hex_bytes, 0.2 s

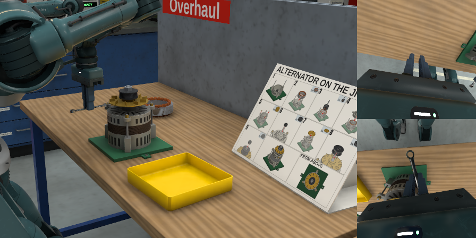R -272 412 1386, 0 100 0, -65 0 76, 9. L -368 349 1694, 0 100 -1, 52 0 -86, 14. Base. Camera 547, 0 31 95, 100 -1 0

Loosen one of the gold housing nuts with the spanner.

7FE79580181281066DFFF800800800800800800E03800800800
